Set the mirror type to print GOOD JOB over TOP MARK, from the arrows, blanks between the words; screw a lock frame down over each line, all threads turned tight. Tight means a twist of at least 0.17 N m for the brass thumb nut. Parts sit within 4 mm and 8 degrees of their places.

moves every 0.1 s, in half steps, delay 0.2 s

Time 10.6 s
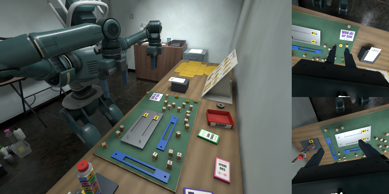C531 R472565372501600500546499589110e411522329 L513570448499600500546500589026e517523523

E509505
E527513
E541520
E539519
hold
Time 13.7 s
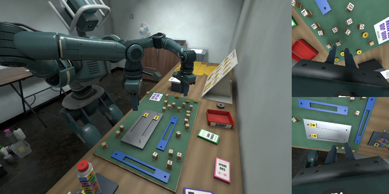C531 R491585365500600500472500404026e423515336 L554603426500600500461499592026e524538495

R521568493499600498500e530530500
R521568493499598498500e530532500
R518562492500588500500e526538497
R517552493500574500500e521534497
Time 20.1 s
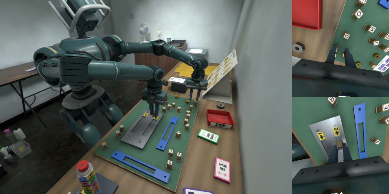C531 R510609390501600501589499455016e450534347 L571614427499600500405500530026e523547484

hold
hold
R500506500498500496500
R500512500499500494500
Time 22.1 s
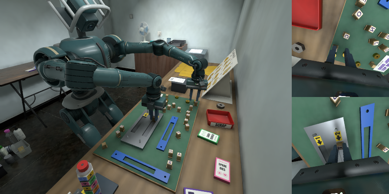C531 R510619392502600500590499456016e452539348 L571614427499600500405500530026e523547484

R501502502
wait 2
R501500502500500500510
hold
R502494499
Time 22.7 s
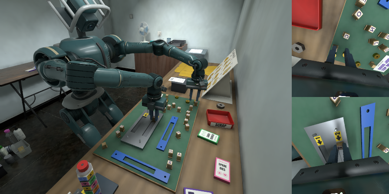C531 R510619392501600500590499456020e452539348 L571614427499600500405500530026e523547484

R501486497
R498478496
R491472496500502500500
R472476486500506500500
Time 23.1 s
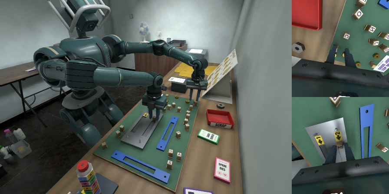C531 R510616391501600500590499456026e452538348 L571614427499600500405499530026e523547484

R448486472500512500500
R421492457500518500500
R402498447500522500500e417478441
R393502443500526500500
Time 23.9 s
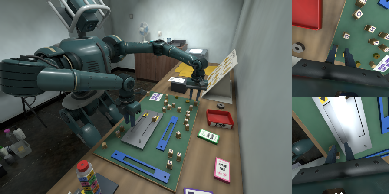C531 R475613374502600501574499433026e419533328 L571614427499600500405499530026e523547484

R463504479498508501500
R484502491
hold
hold
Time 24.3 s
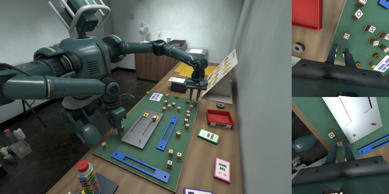C531 R465614369502600500569499428026e408534325 L571614427499600500405500530026e523547484

hold
hold
R499506498500502500500
R499512498
R500518500
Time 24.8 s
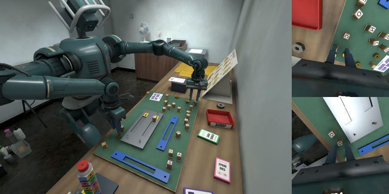C531 R465614369501600500569499428026e409535325 L571614427499600500405500530026e523547484

R501522502
R500524500e510502501
R500522500
R500516500
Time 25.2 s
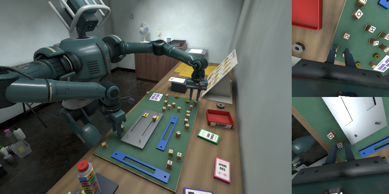C531 R465619369501600500569499427026e410536325 L571614427499600500405500530026e523547484

R500510500
R500504500
hold
R498500501500500500474
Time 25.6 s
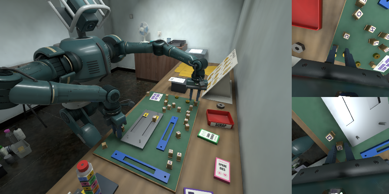C531 R465621369501600500569499427026e411537325 L571614427499600500405500530026e523547484

hold
hold
hold
hold
hold
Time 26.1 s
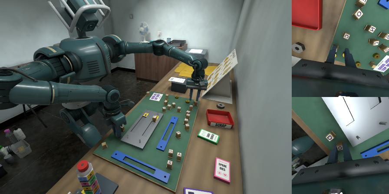C531 R465621369501600500569499427016e411537325 L571614427499600500405500530026e523547484

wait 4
R511488503500498500500
R524476510500494500500
R546458520500490500500
R566446528500486500500
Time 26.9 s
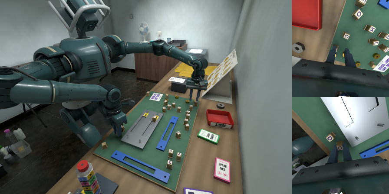C531 R468619370501600500570499429016e413535325 L571614427500600500405500530026e523547484

R582454537500480500500
R591470541500476500500
R597486543500476500500
R594496542502478499500e580500550
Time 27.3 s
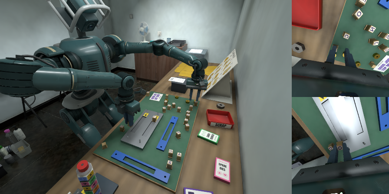C531 R485609377501600500580499439016e429531332 L571614427500600500405500530026e523547484

R585500538502480499500
R572500531499482498500
R551502522499488498500
R530502513502492499500
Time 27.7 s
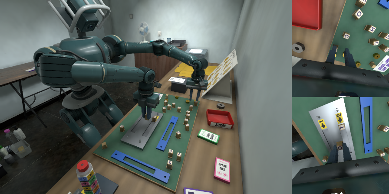C531 R504609385501600500588500453016e445532343 L571614427500600500405500530026e523547484

R515502506
hold
hold
hold
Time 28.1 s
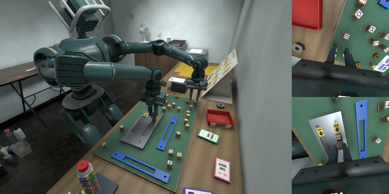C531 R508609387501600501590500456016e448534345 L571614427499600500405500530026e523547484

hold
R499504498498500496500
R499512498496500493500
R498522501496500493500
R498528501496500493500
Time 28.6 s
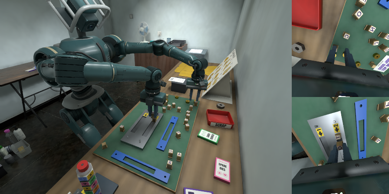C531 R508610387504600499590497456016e448534345 L571614427499600500405500530026e523547484

R501526502497500495500
R501522502
R501518502
R500514500
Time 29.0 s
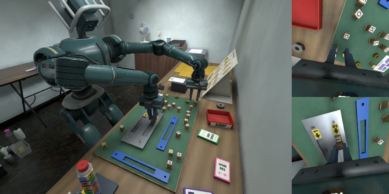C531 R508616387507600497590493456016e448536345 L571614427499600500405500530026e523547484

R498508501499500498500
R496502502
R496502505
R497502504501500502500
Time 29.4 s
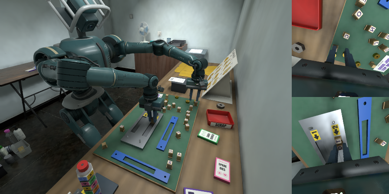C531 R507618388508600497589492456016e448536345 L571614427499600500405500530026e523547484

R500504504503500505500
R502504504504500507500
R501504502505500509500
R503504501505500509500
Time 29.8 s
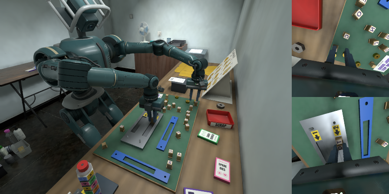C531 R508618388505600498590495456016e449537345 L571614427499600500405499530026e523547484

hold
hold
hold
R500500500500500500510 L494500506500508500500
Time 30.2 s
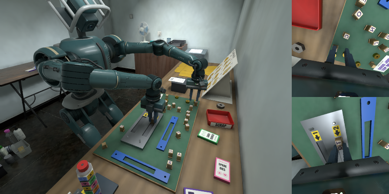C531 R508619388501600500590499456016e450539346 L571614427500600500405500530026e523547484

R500498500 L483498511500520500500
R502494499 L471496523500538500500
R502488499 L457494533500556500500
R500480500 L444494543500572500500e503474576
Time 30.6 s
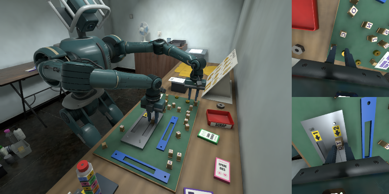C531 R508619388501600500590500456026e450538346 L567614430500600500411500545026e524545490

R500474500 L436496549500584500500
R506476494500506500500 L431498552500590500500
R514482488500512500500 L429500553500590500500
R533490473500526500500 L431502552501590502500
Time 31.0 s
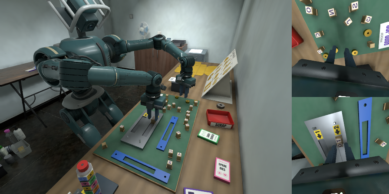C531 R508614388501600500589499454026e449536346 L553613441500600500453500588026e524541508

R552496458500540500500 L432504551501590502500
R569502443500556500500 L440506545501578502500
R581504435500566500500 L450508537500564500500e487498542
R577506437500562500500 L466506526500546500500
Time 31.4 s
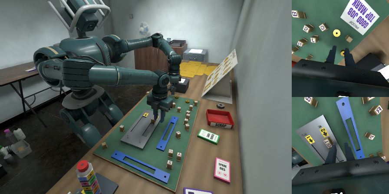C531 R519612379501600500572500430026e452538349 L539613452500600500517500599026e522541523

R566506445499552498500 L481504515501528502500
R546506463499536498500 L490502508
R527504478499522498500
R513502491499510498500 L500500500500500500500
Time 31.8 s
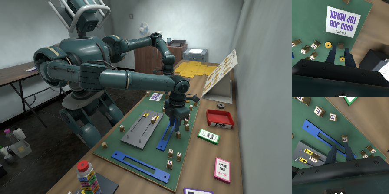C531 R533614367501600500539500408026e459544357 L534614456499600500540500592026e520541528

hold
hold
hold
hold
R502504499 L500506500
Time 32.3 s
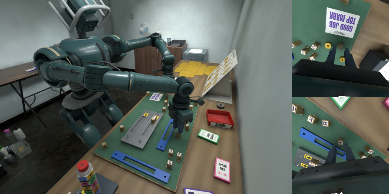C531 R535614365501600500535499406026e460545358 L534614456499600500540500592026e520541528

R502510499 L501512502
R500518500 L501520502
R499524498 L501526502
R499526498 L500526500
R500524500 L498526501
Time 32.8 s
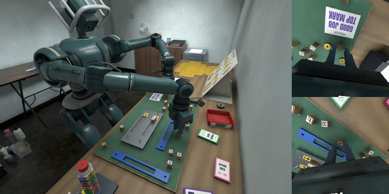C531 R535617365502600500535499406026e461547358 L534618456499600500540500592026e520543527

R500516500 L500518500
R500510500 L500510500
hold
hold
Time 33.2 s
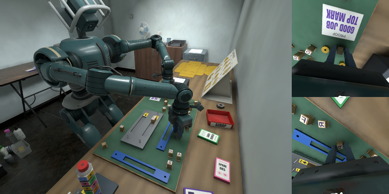C531 R535621365502600500535499406026e461549359 L534622456499600500540500592026e521544527

R500500500498500501474 L500500500502500499474
hold
L500500500500500500500
hold
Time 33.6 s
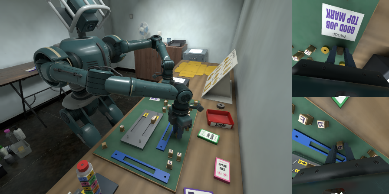C531 R535621365501600499535499406017e461549359 L534623456500600500540500592017e521544526

hold
hold
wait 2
R493488504500494500500
R484476509500488500500e486468483
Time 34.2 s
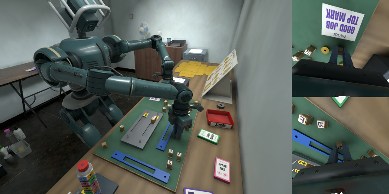C531 R535621365501600499535499406016e461549359 L534623456500600500540500592016e521545527

R469458519500478500500e480454472
R455446527501466502500
R445452533501458502500
R436468538501454502500
